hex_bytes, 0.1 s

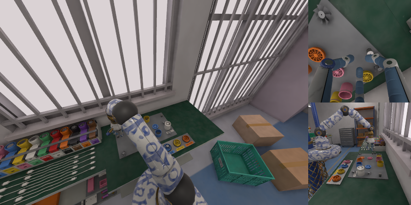R -277 723 487, 1 100 0, -62 1 78, 30, tips 0 -23 146, 21 11 146, -20 11 146. Base. Camera 1549, 0 63 77, 100 0 0

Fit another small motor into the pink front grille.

83F84D82F7F980283AC97800800800800800800800800800800800800
